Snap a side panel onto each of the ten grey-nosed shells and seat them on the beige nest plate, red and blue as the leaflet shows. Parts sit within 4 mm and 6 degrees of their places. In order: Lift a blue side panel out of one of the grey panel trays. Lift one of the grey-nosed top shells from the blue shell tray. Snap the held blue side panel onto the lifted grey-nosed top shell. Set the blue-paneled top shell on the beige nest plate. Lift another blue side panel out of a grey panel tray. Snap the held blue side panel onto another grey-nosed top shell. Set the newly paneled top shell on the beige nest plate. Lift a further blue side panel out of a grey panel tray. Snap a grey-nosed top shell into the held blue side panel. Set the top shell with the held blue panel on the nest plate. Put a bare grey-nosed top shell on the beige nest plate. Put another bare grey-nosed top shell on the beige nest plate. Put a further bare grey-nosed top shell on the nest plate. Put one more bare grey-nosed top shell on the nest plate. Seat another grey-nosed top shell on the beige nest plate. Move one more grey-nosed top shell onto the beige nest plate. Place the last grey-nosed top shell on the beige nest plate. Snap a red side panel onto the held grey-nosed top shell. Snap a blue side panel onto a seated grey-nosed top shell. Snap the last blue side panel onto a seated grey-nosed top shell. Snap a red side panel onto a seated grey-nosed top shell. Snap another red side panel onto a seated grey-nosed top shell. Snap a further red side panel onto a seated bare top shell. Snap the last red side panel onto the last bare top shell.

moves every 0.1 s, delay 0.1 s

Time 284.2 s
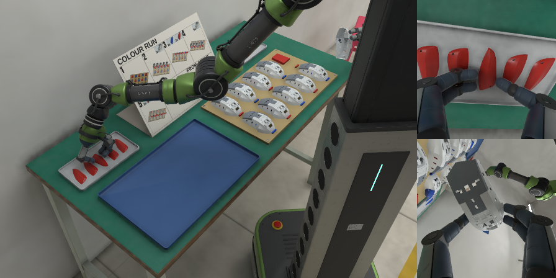C545 R631718612411485457540430441054t500464645i512536646m488536646e673695543 L406763490498600497438497422027t500523630i512479630m488478630e502686501

L501503499
hold
Lt500501500
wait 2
Li500499501
hold
Lt500499501i500501501m500502501
Lt500496501i500504501m500504501
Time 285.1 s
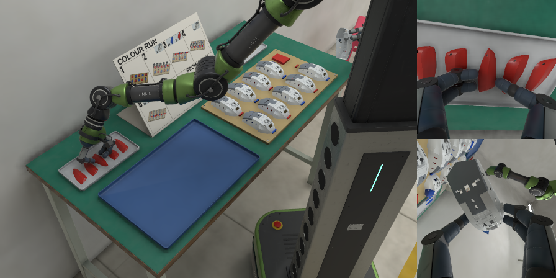C545 R632718612411485457540430441054t500464645i512536646m488536646e673695543 L406763490497600497438496422026t500522629i512479630m488478630e502686501

Lm500505500
Lt500495500i500505500m500505500
Lt500495500i500505500m500505500
Lt500499500i500501500m500501500
Lt500498499i500502499m500502499
L502499499
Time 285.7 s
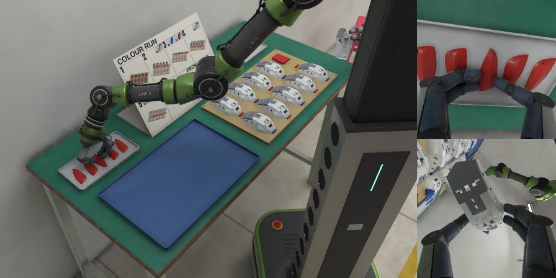C545 R632718612411485457540430441054t500464645i512536646m488536646e673695543 L406763490497600497438496422019t500519630i512483631m488482631e502686501

L502494499500499500500m500501499
L504489498500495500500i500501499
L505484496500489501500
L508486493500480501500
L510490490500472500500
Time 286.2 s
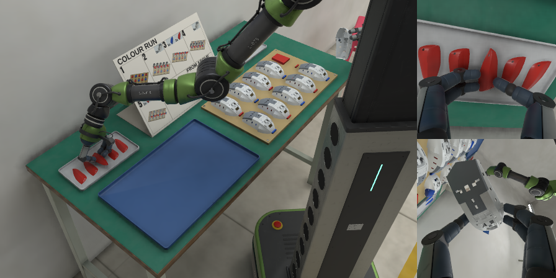C545 R631718612411485457540430441054t500464645i512536646m488536646e673695543 L407760489497600497446496416019t500519630i512482631m488482631e503687501

L512495489500467500500
L513498487500464500500
L514500487500462500500
L513499486500462500500
L514499487500462499500
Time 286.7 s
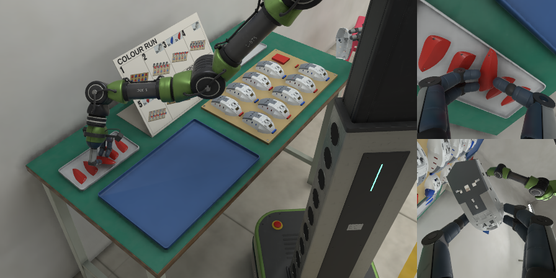C545 R631718612411485457540430441054t500464645i512536646m488536646e673695543 L412759485498600496490496401019t500519630i512483631m488482631e499684500

L514499487500462499500
L513499487500462499500
L513500487500464499500
L511502489500469499500
L509504491500476499500
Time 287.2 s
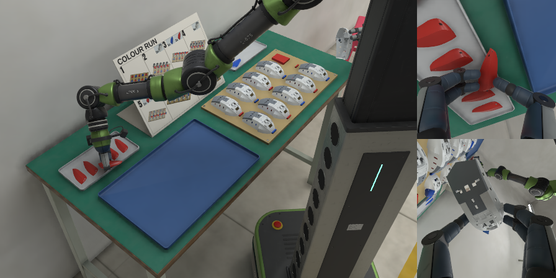C545 R631718612411485457540430441054t500464645i512536646m488536646e673695543 L417760480500600496538496408019t500519630i512483631m488482631e492678498

L507507494500485500500
L504508497501492500500
L503507498
L501504499
L501501499
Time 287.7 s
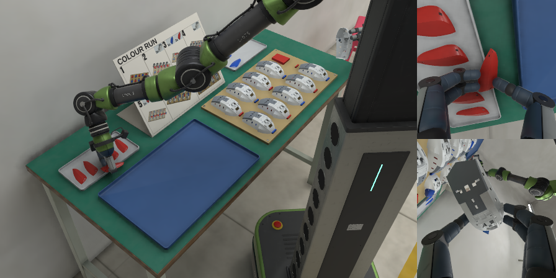C545 R632718612411485457540430441054t500464645i512536646m488536646e673695543 L418762479501600497551497414018t500518629i512482630m488483630e489675497

L502496499
L501487499
L501477499
L501468500
L502465500
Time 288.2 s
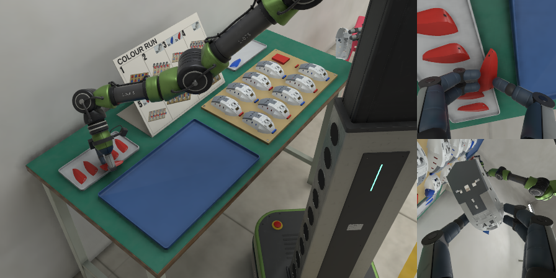C545 R631718612411485457540430441054t500464645i512536646m488536646e673695543 L418757479501600497551497414018t500518629i512482630m488483630e492678497

L502469500
L501476499
L501485499
hold
hold
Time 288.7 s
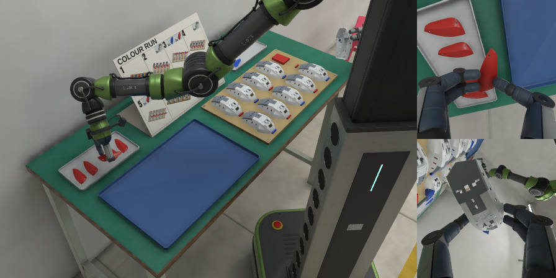C545 R631718612411485457540430441054t500464645i512536646m488536646e673695543 L418748479501600497550497414018t500518629i512482630m488483630e494680497

hold
hold
R497500499499501499500 L506498504500504499500
R491500498497503498500 L513496511500509499500
R481501497494507495500 L525494523501517498500
R471502496491510493500 L537491535502525497500
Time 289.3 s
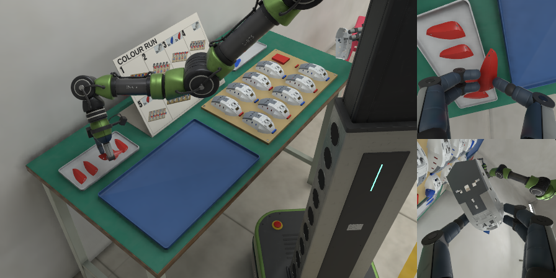C545 R630718612410486459538429441054t500464645i512536646m488536646e672696541 L420747481502600497546496411018t500518629i512482630m488483630e498684499

R461502495489514491500 L548487546503533496500
R453502494487516489500 L557485554503539495500
R449502493485518488500 L562483559503543494500
R447503493484519487500 L565483561503545494500
R446503493484519487500 L565483561503546494500
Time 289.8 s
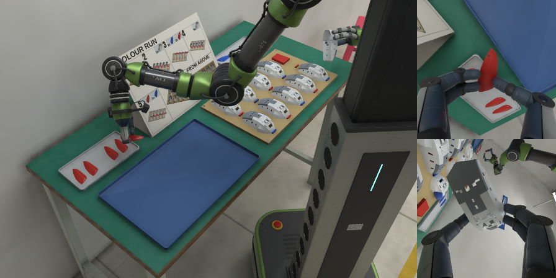C545 R613720611403494478517416449054t500464645i512536646m488536646e666701526 L439742500506600499501498400018t500518629i512482630m488483630e522697505

R446503494484519487500 L565483561503546494500
R446502494485519487500 L565483562504545494500
R445502494485519487500 L565482562505545494500
R445502493485519487500 L565481562507543495500
R445502493484519487500 L565479561508542495500
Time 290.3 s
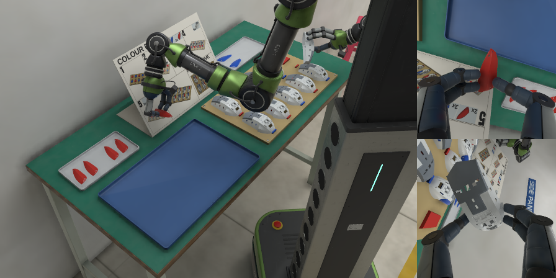C545 R591722609401511503489406467054t500465645i512536646m488535646e663702517 L463736525512599497444505417018t500518629i512482630m488483630e543702505

R445502494484519487500t500519496 L565476560511539496500
R445501494484519487500 L565474559514537496500
R444502495484519487500 L565473559516535495500
R444502494484519487500 L565472559517534495500
R444502494484519487500 L565472559518533495500
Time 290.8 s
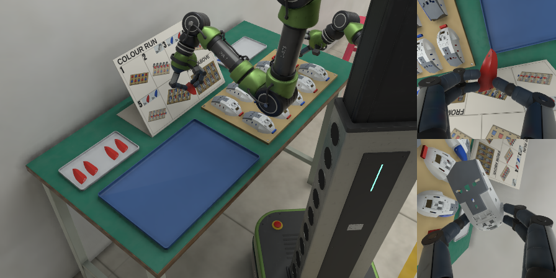C545 R570724607408531522467406493054t500465645i512536646m488535646e657702520 L487727549517598504411517457018t500518629i512482630m488483630e553703501

R445502494485519487500 L565472559518533495500
R449502495486518488500 L565472559518533495500
R454501495487516489500 L564471559518534495500
R464500496490512492500 L564472559518533495500
R475499497492508494500 L563474558517532495500
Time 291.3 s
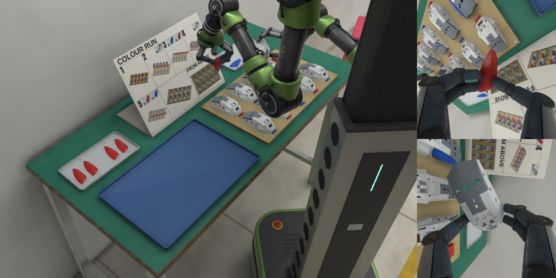C545 R549725605421551535453414520054t500465645i512536646m488535646e643697529 L512716573526595516404526505018t500518629i512482630m488483630e554703501

R486499498t500518497i500483497m500485497 L558482552515528496500
R494499499498502498500 L552492545513523496500
L541505534509516497500
L531515524506510498500
L521518514
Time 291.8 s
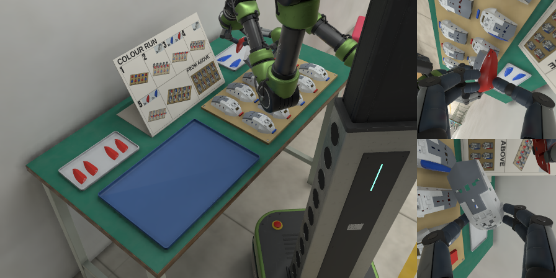C545 R544726605426556537451417527054t500464645i512536646m488535646e639696531 L531712591536591522412526540018t500518629i512483630m488483630e554703504

Ri500484497 L513516508
Rm500486497 L508510504
Rt500518497
hold
L501500499501500500500
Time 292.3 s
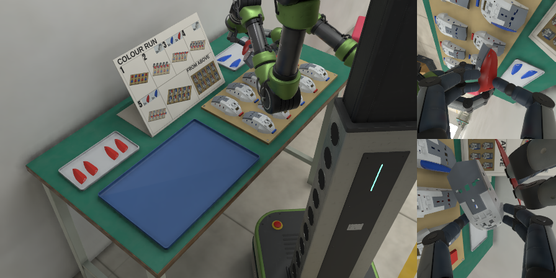C545 R544726605426556537451417527054t500464645i512536646m488535646e639696531 L536717595538590522413526543018t500518629i512483630m488483630e554703502

L501500499
hold
hold
Lt500498499i500501500m500502499
hold
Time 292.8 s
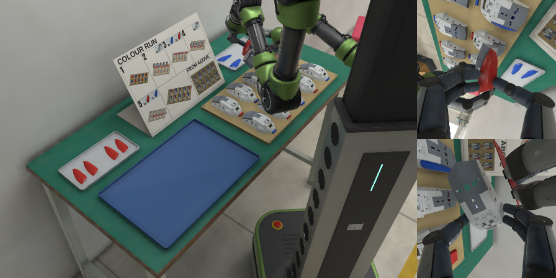C545 R544726605426556537451417527054t500464645i512536646m488535646e639696531 L536717595538590523413525543018t500518629i512483630m488483630e554703502

R502499499
R503499499
Rt500517497i500485497m500487498
hold
hold
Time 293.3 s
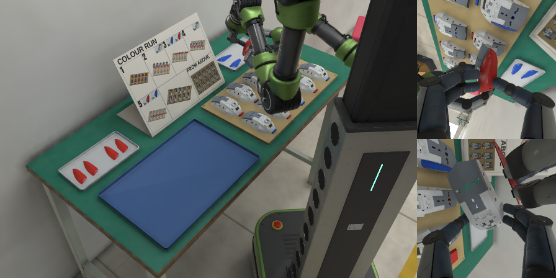C545 R545725605426556537451417527054t500464645i512536646m488535646e639696531 L536717595538590523413525543018t500518629i512483631m488483630e555703502

Rt500520495i500482496m500484496 L502502500
Rt500530491i500475494m500477494 L503506501
Rt500531490i500474493m500476494 L505511502
Rt500531490i500473493m500475494 L506515502501501499500
L507515502
L507513502
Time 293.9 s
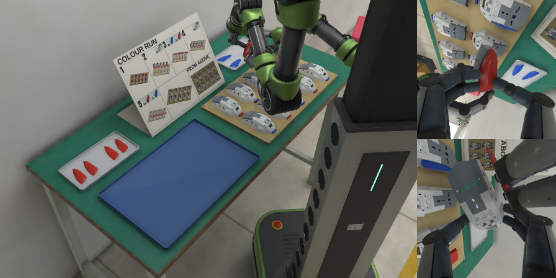C545 R545726605426556537451417527053t500465645i512536646m488535646e639696531 L537721596538590523414526543018t500518629i512482631m488483630e555703500

Rt500529491i500474493m500476494 L507510501502499500500
L506508501
L506506500
L505505500
L503502499
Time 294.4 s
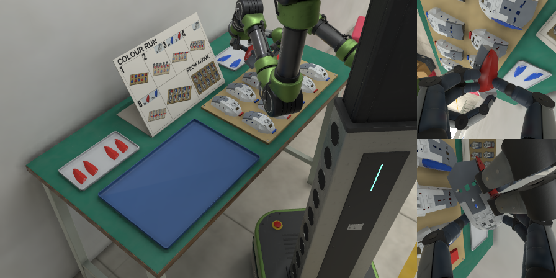C545 R545726605426557537450418527053t500464645i512535646m488534646e640696531 L538724596538589525413525543018t500518629i512483630m488483630e556703498

L501499499499501500500
Ri500476494m500478494 L499496499498501500500
L498495499498501501500
L498496499
L499497499
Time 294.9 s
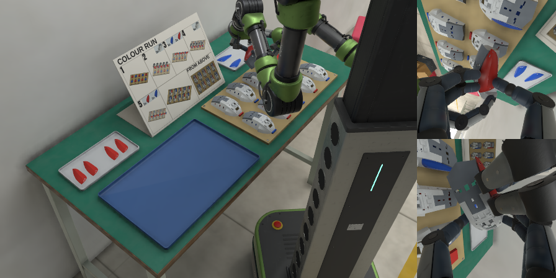C545 R545726605426556537450417526053t500464645i512535646m488534646e639696531 L538724596538590523414526543018t500518629i512483630m488483630e555703500

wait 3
Rt500526494i500479495m500481496 Lt500499500m500501500
Rt500523495i500481496m500483497 Lt500500499i500501500m500501500
Rt500521496i500483496m500485497 Lt500502500i500498500m500498500
Rt500520496i500484497 Lt500503500i500497500m500497500
Rt500519496m500486497 Lt500504500i500495500m500495500
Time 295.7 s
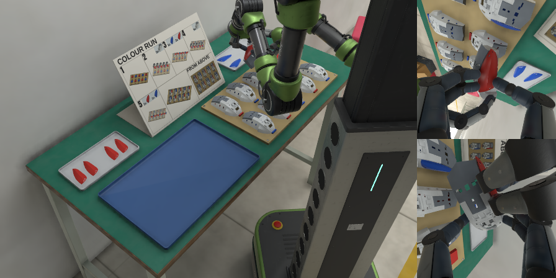C545 R545725605426556537451417527053t500464645i512535646m488534646e639696531 L538724596538590523414525544020t500519629i512482631m488482631e555703500

Rt500518497i500485497 Lt500505500i500495500m500495500
hold
Rm500487498
L500497498
L498493497
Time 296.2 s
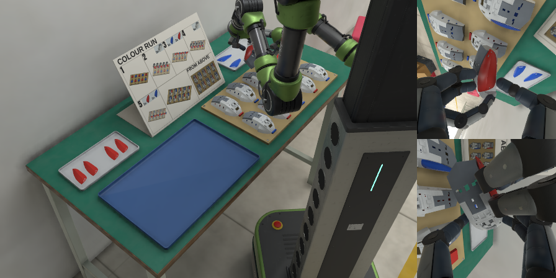C545 R545726605426556537451417527054t500464645i512535646m488535646e639696531 L538723596538590523414525544031t500524629i512476631m488476631e555703500

R502499499499501500500 L495487496
R503500500 L492480495
R507501503496504500500 L490477494499500500500
R513504507493508500500 L490477494
R520506511490513500500 L493482495
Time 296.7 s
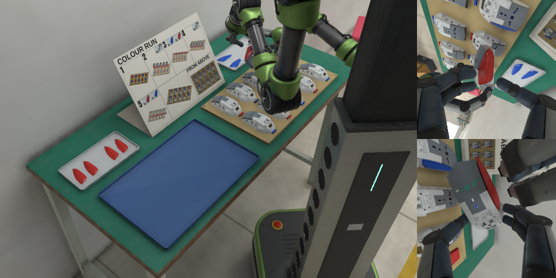C545 R546726606427558537452418531054t500464645i512535646m488535646e640696531 L534717595538590522414526543031t500524629i512476631m488476631e554703503

R527509516486517499500t500517497i500486498
R531510518484520499500 L499494498
R534511520482522499500
R535512521481523499500
R536512522481523499500
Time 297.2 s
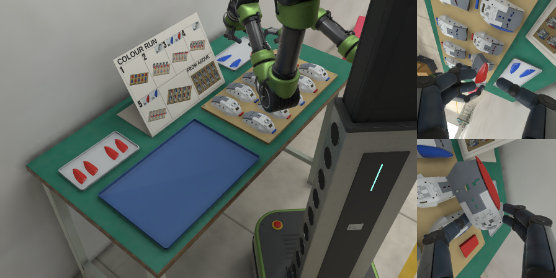C545 R558730613439567542462429559054t500464645i512536647m488535646e641695535 L533714594538590522414526543031t500524629i512476631m488476631e554703504

R535512522481523499500
R534512521481523499500i500486497m500488498
R532512519481523499500 L501501500
R528510517482524499500 L500503503500500501500
R523508514483525498500 L499511511499500504500
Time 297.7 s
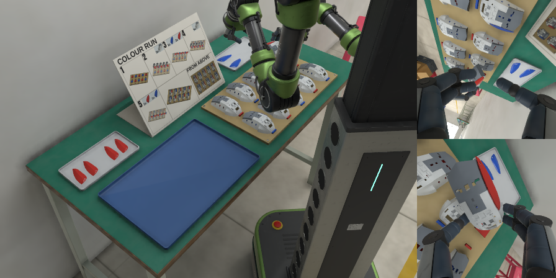C545 R570736622453578540484448584054t500464645i512536646m488535646e642692542 L533715594538590522414526543031t500524629i512476631m488476631e554703504

R517507510484525498500 L498521521497501508500
R512505508485526498500 L496534534495501512500
R510505506485526498500 L494545546493501516500
R508505506486526498500 L493554555492501519500
R508505505486526498500 L493559560491501520500
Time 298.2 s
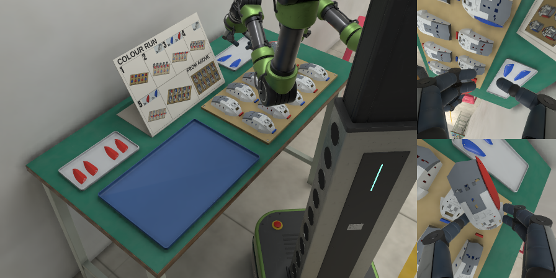C545 R576739625469588537514466593054t500464645i512536646m488535646e640689548 L531728607524596514411516543031t500524629i512476631m488476631e552702513

R508505505486526498500 L493559559491501520500
R508504505486527498500 L493555555492501519500
R508504505485527498500 L495545546494501517500
R508504505485527498500 L496534534496501513500
R508504505486526498500 L498522522498500509500
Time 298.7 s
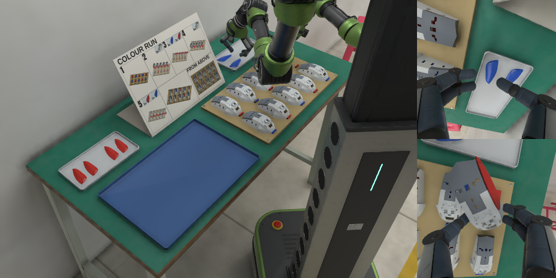C545 R579741628484595527546483587054t500464645i512536646m488535646e639686553 L527749628501600502410500543031t500524629i512476631m488476631e552697532

R508505505486526498500 L499511511499500505500
R508504505486526498500
R508505505486527498500
R508504505487526498500
R507504505488524499500
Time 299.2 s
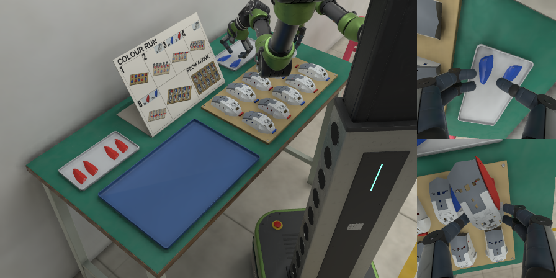C545 R582743630494599512574496567054t500464645i512536646m488535646e638682558 L526752631497600501410497543031t500524629i512476631m488476631e552695536

R506503504490519499500
R505502503492514499500
R504501501495509500500
R502500500497505500500
hold
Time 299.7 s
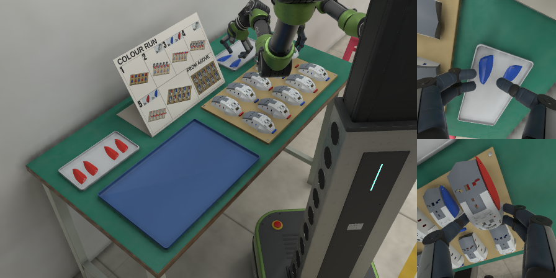C545 R583745631497600502585501552054t500464645i512536646m488535646e638680561 L526752631497600501410497543031t500524629i512476631m488476631e552695536

R501499499500501500500
hold
hold
hold
hold
R501502499 L501504499t500492501i500509500m500508500
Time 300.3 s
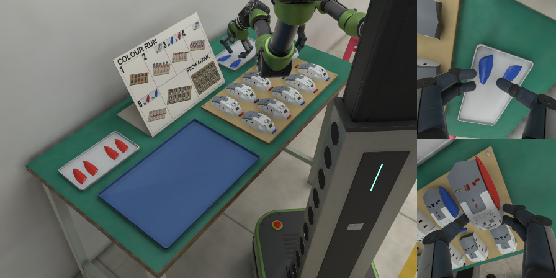C545 R583745631497600502586501551054t500464645i512536646m488535646e638680561 L526752631497600501410497543031t500524629i512476631m488476631e552695536

R501506499 L501510499t500499500i500501500m500501500
R501512499 L501519499t500498499i500502499m500502499
R501517499500501500500 L501524500t500495500i500506500m500505500
R501522499 L501525499t500495500i500505500m500505500
R501523499499501499500 L501521499i500505500m500505500
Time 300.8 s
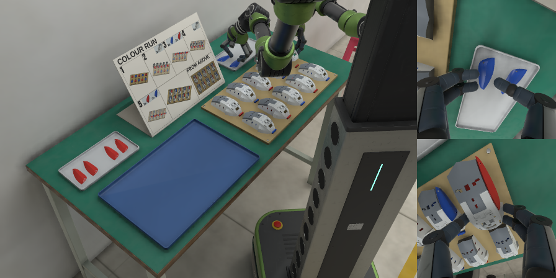C545 R584750631497600502586501551054t500464645i512536646m488535646e638679562 L526759631497600501410497543017t500518629i512483631m488483631e552695536

R501521498 L501515499i500501500m500501500
R501516498 L500509499501499500500t500498499i500502499m500501499
R501510499 L500505500501496501500t500497500i500502500m500503500
R501506499 L500502501500492501500t500499500i500501500m500501500
L499502503500486500500t500499500i500501500m500501500
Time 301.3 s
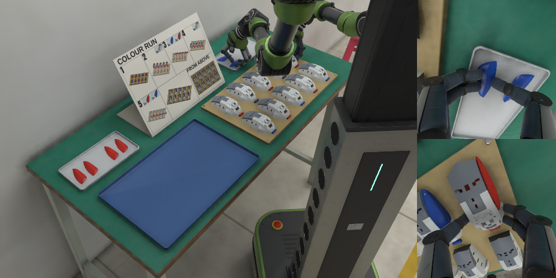C545 R584756631498600501586501551054t500464645i512536646m488535646e637677564 L526762631496600502408496540011t500515629i512487629m488486630e552694538

L499501505500481500500t500499499i500501500m500501499
L499501505500481500500
L499500504500484501500m500501500
L500496503500489501500i500500501
L500492502501492500500
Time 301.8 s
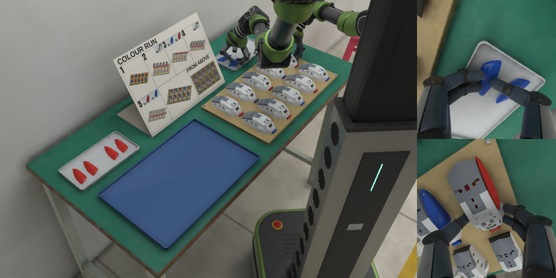C545 R584756631498600501586501551054t500464645i512535646m488535646e637676565 L526763633496600501402496520009t500514628i512488629m488487630e552691544

L501486504502489498500
R501501499 L501482507503482497500
L501483512505470494500t500501502i500499501m500499501
L502486517506460491500t500499500i500501500m500501500
L502491520507450489500t500500501i500500501m500500501
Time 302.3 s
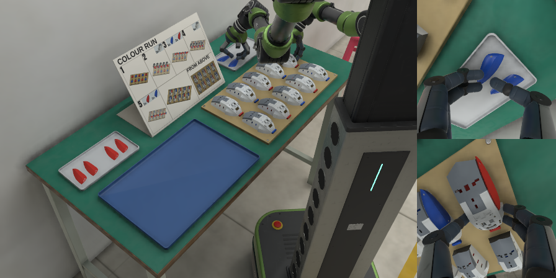C545 R584756631498600501586501551054t500464645i512535646m488535646e637676565 L526758636501600505400502492010t500514629i512487630m488487630e551688550

L502494523508445488500
L502496524509441487500i500499500
L502496524509440487500
L501496523509439487500
L501496521508439487500
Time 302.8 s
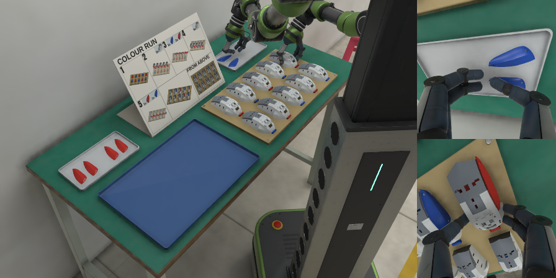C545 R584756631498600501586501551054t500464645i512535646m488535646e637677565 L527756646508597522436522426010t500514629i512487631m488487631e546676564

L501496514505439488500
L501496506502440489500
L501495495497440490500
L500494485492440491500
L499493477488440491500
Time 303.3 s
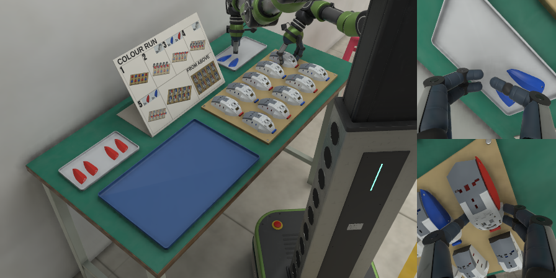C545 R583756631498600501586501551054t500464645i512535646m488535646e637677565 L527755649500596528513528405010t500514629i512487630m488487631e541669570

L498494473486441490500
L498494470485441490500
L498494470485441490500
L498494472486445490500
L499495474488450491500
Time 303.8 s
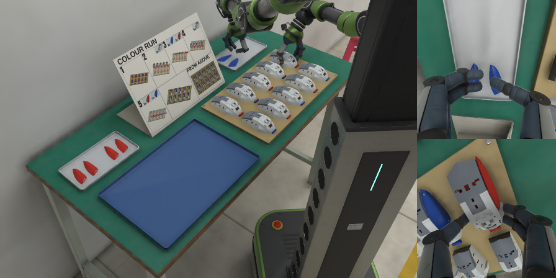C545 R583756631498600501586501551054t500464645i512536646m488535646e637677565 L526753639498600508580507441010t500514629i512487630m488487631e537673564

L499495479490461493500
L500496485493472495500
L500497491496484497500
hold
hold
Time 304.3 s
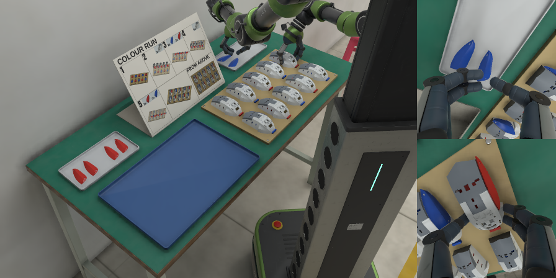C545 R583756631498600501586501551054t500464645i512536646m488535646e637677565 L526752633504600499597496474010t500514629i512487630m488487631e535679558

hold
hold
hold
hold
R501499499
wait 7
Rt500512498i500490499m500492499 L501498502501504501500
Rt500503500i500497500m500498500 L500498506502510503500
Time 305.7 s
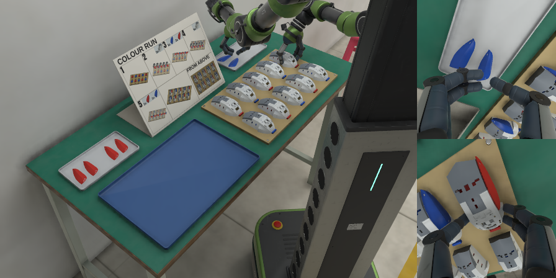C545 R583756631498600501586501551054t500464645i512535646m488535646e637677564 L526752633504600499597496475010t500514629i512487630m488487631e535679558

Rt500499500i500501500m500501500 L500496513505521506500
R501498499t500498500i500502500m500502500 L499494519507532509500
R501495499t500497500i500503500m500503500 L498492526509543511500
R502489498t500496500i500504500m500505500 L497491530510551513500
R503478497t500494500i500504500m500505500 L498490532511556515500
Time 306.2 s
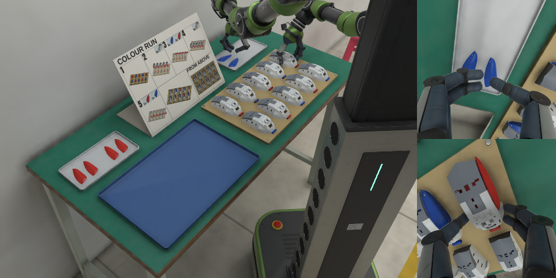C545 R583756631498600501586501551059t500461646i512538647m488537647e637677564 L524751640495600507582508443010t500514629i512487630m488487631e537671566

R506468494t500496500 L497490533512558516500
R515463487t500498500 L497490533512558516500
R526465478501501500500 L497490532511558515500
R541475466 L497491527509559515500
R552486456501502500500 L498493519507559514500
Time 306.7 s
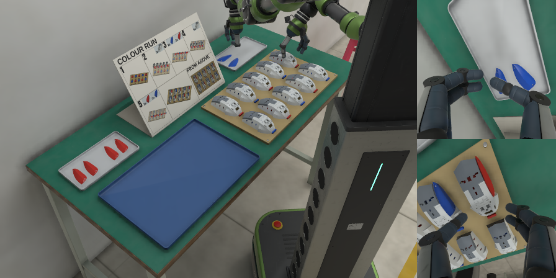C545 R588744627498600502587501550067t500457646i512541647m488541647e643686555 L522748654489595529516531406010t500514629i512487630m488487631e542666571

R557495451 L499496504502559513500
R556499452500502499500 L501499490497559512500
R545501461500502499500 L503502477492559512500
R533501471 L503505469489559513500
R519501483 L503506465487559513500
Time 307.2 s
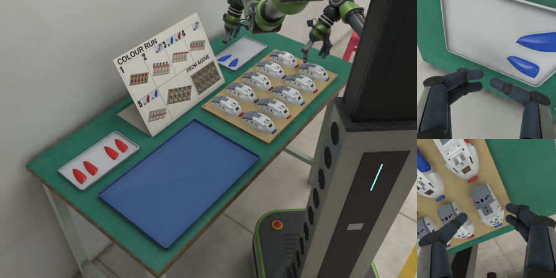C545 R608742611498600503588500548067t500457646i512541647m488542647e655697536 L522747654501594533439527425010t500514629i512487630m488487631e546677562

L503507463486559513500
L504506462486559513500
L504506462486558513500
L504505464487554513500
L503505467488549511500
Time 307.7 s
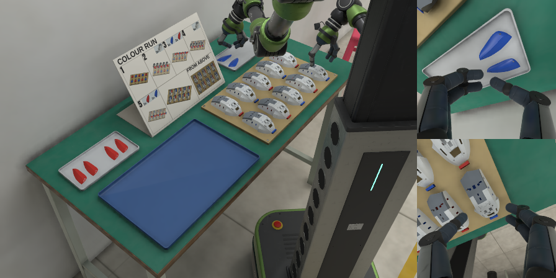C545 R611742609499600503588500547067t500457646i512541647m488542647e656698534 L524750640504599513401505489010t500514629i512487630m488487631e550689547

L503504474491538509500
L502503481493528506500
L501501489496516504500
L501500494498508502500
hold
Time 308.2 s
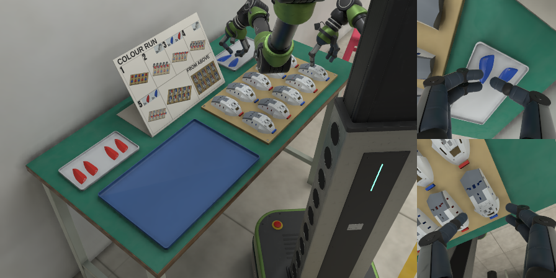C545 R612742609499600503588500547067t500457646i512541647m488542647e656698534 L525752631497600501406496533010t500514629i512487630m488487631e552694538

hold
hold
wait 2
R501503499 L500504500
R501507499 L500510500
R501514498 L500518500500501500500
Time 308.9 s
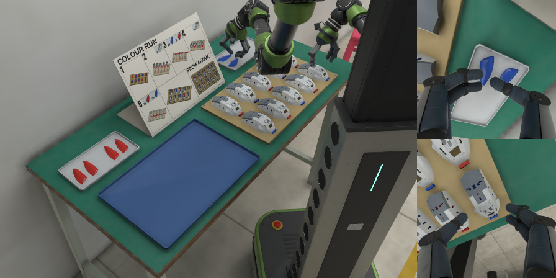C545 R612743609499600503588500547067t500457646i512541647m488542647e656698534 L525752631496600501406496534010t500514629i512487630m488487631e552694538

R501520498 L500524500
R501526498 L500524500
R501528498 L500521500
R501526498 L501515500
R501521498 L501510500
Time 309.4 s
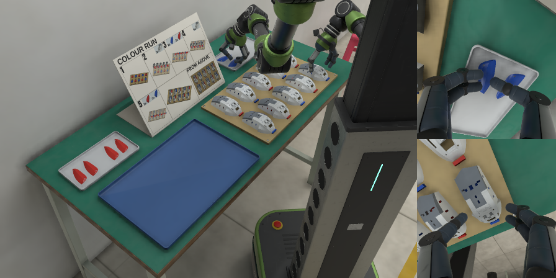C545 R612752608499600503588500547067t500457646i512541647m488542647e656699533 L525761632496600501406496535010t500514629i512487630m488487631e552693539

R500514499501500501500 L502505500501498500500
R500509499 L502502501501495500500
L504501502500491500500
L506501504500487500500
L506501504500487500500i500500501
